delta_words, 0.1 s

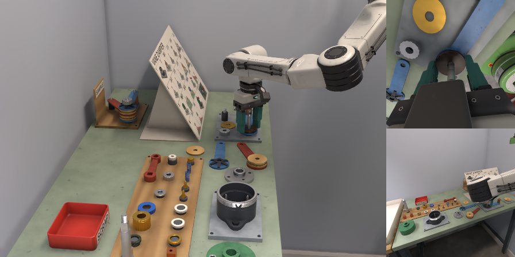R 177 705 1477, 0 100 0, 82 0 57, 54. Base. Camera 1603, 0 44 90, 100 0 0

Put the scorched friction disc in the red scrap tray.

R up 12 away 1 close 10
